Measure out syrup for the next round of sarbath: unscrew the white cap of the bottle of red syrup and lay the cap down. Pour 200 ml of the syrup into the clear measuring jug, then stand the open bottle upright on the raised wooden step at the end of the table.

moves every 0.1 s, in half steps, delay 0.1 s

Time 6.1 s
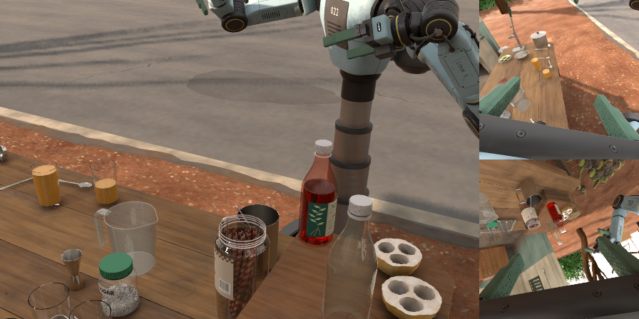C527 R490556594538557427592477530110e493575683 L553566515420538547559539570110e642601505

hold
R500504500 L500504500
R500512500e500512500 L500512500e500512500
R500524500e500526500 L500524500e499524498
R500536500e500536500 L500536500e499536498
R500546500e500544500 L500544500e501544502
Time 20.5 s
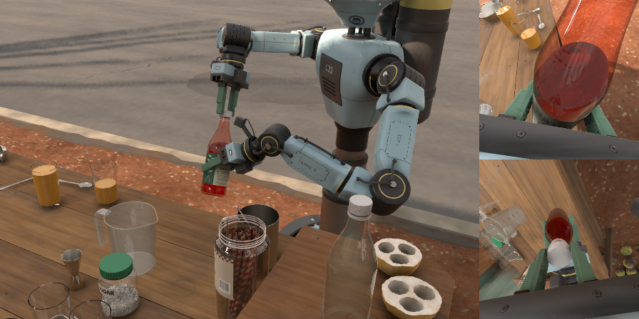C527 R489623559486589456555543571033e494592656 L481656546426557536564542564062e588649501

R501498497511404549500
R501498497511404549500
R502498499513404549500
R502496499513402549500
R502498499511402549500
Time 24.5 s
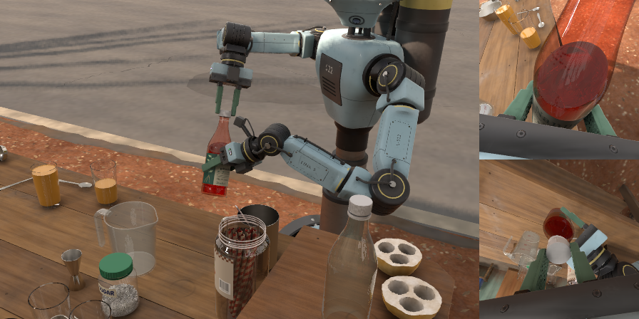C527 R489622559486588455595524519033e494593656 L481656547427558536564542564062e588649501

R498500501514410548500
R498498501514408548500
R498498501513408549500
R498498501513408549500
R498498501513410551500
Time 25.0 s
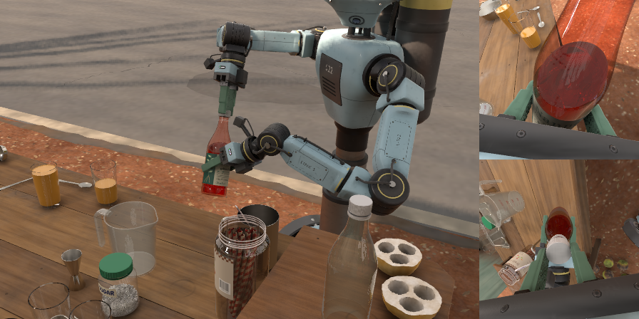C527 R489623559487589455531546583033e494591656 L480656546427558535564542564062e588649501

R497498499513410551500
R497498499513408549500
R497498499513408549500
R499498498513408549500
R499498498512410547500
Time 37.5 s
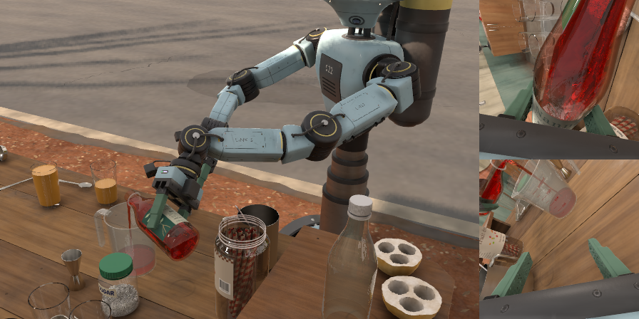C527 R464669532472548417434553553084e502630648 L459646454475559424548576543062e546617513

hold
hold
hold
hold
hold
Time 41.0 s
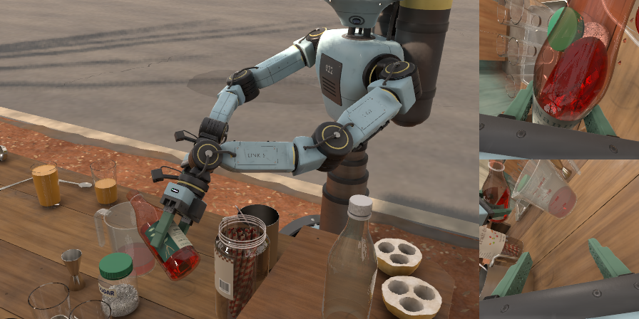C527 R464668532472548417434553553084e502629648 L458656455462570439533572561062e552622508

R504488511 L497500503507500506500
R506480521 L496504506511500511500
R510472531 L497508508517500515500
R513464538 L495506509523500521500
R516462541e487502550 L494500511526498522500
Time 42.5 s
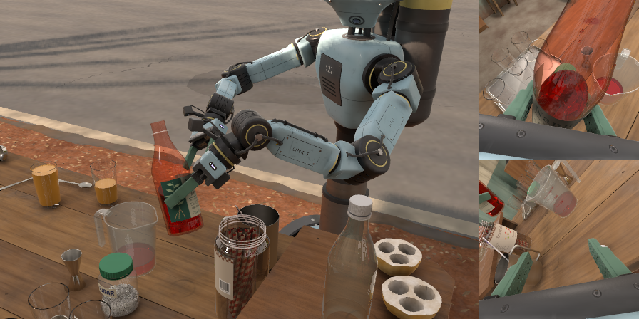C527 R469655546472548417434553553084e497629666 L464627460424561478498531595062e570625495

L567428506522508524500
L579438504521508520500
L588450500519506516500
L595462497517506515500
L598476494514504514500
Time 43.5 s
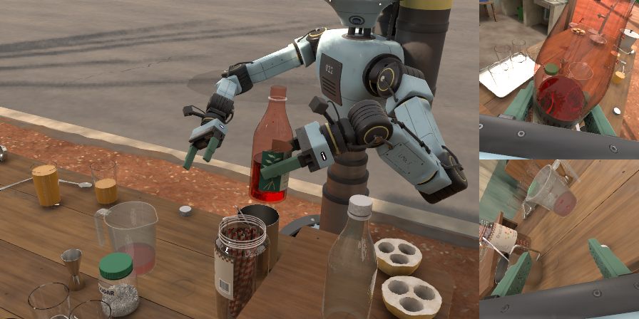C527 R469655546472548417434553553084e497629666 L512611458408540500500500600062e612631488

L588546478506486500500
L580558469504482499500
L569568456500478496500
L555574448500474494500
L542574449497476493500e524528529
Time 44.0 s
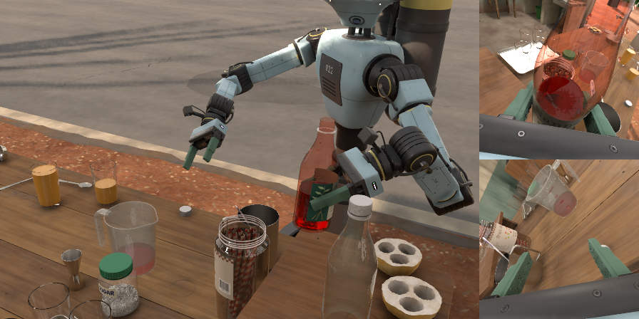C527 R469655546472548417434553553084e497629666 L534625450410542486484497599062e624646498

L530570456497480493500e520520522
L518560469498488494500
L509548484499494496500
L504534494
L502522499500498500500
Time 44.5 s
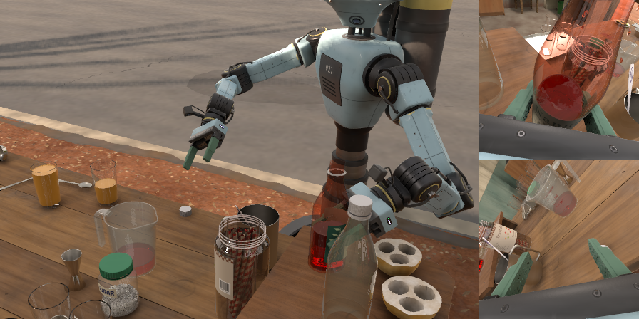C527 R469655546472548417434553553084e497629666 L539642441415546474471500596062e628652504

L500512500
L500506500
hold
hold
L500504500500500500540
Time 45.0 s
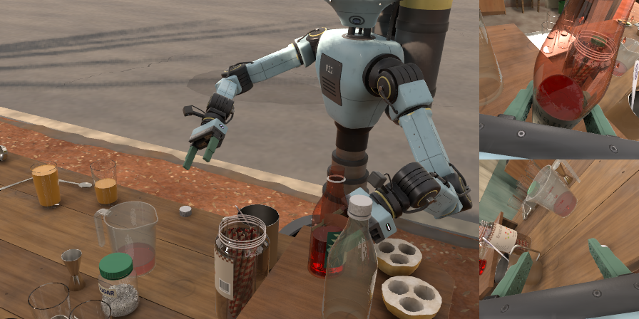C527 R469655546472548417434553553084e497629666 L539644441415545474471500596062e628654506

hold
hold
hold
hold
hold
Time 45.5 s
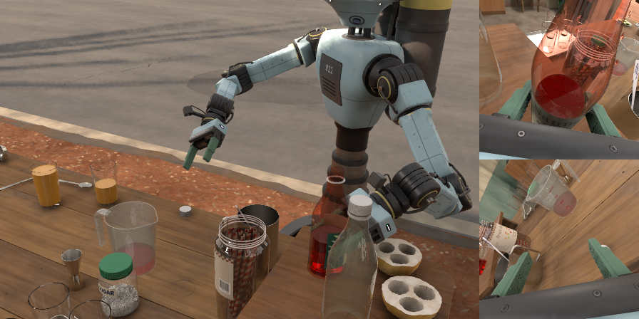C527 R469655546472548417434553553084e497629666 L539644441415546474471500596077e628654506

hold
hold
L504498500
L510494503
L520486507
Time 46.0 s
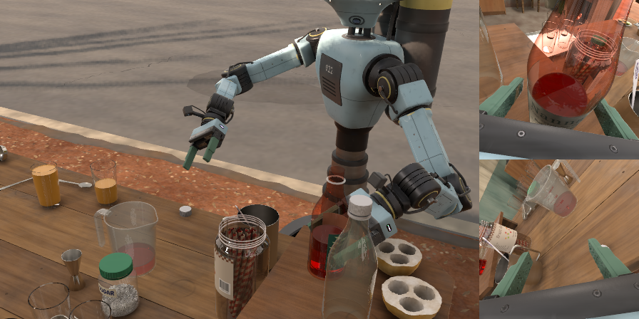C527 R469655546472548417434553553084e497629666 L540644441415545474471500596102e628654506

L533478513
L550468517
L562462521
L564460522
L562460521
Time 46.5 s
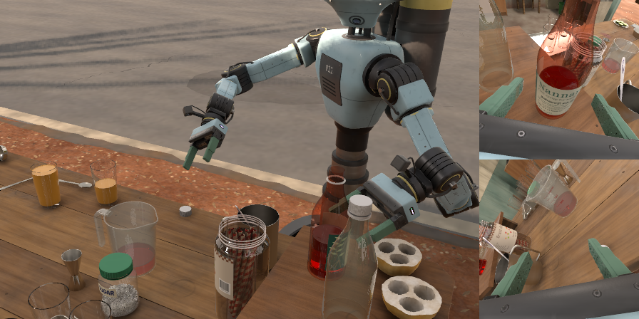C527 R469655546472548417434553553084e497629666 L553636445415545474470500596102e633654508

L551466514
L534478510e519492503
L517488506
L507494502
hold
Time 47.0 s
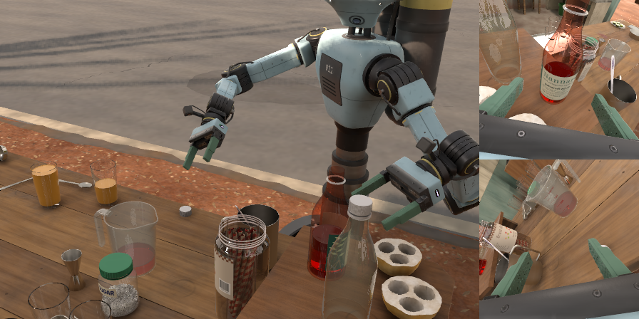C527 R469655546472548417434553553084e497629666 L563630448415546473470500595102e639653510

hold
hold
hold
hold
L500502500
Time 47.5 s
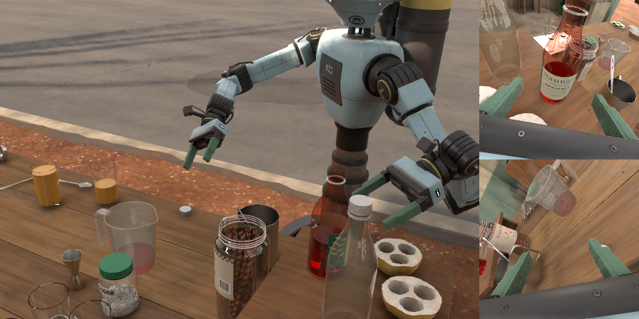C527 R469655546472548417434553553084e497629666 L563630448415546474470500596102e639653510

hold
hold
hold
hold
hold
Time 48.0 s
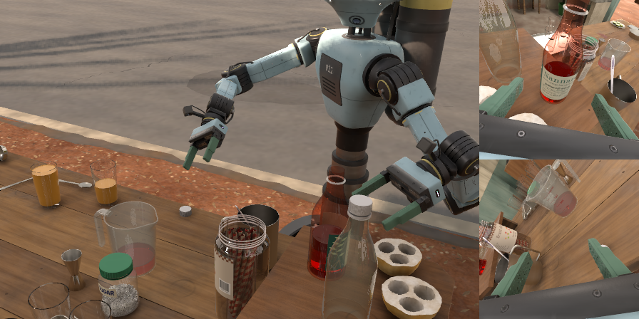C527 R469655546472548417434553553084e497629666 L563630448415546474470500596102e639653510

hold
hold
hold
hold
hold
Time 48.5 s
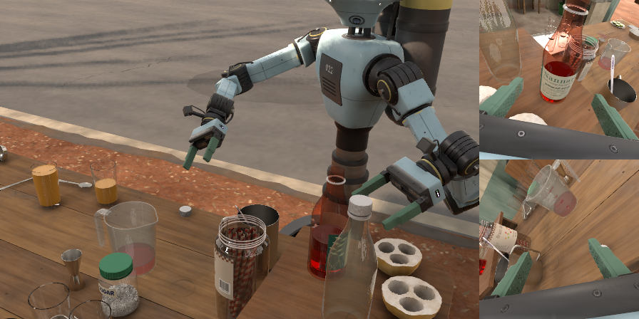C527 R469655546472548417434553553084e497629666 L563630448415546474470500596102e639653510

hold
hold
hold
hold
hold
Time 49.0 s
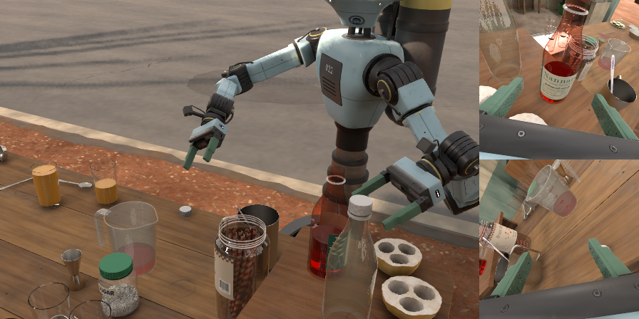C527 R469655546472548417434553553084e497629666 L563630448415546474470500596102e639653510

done
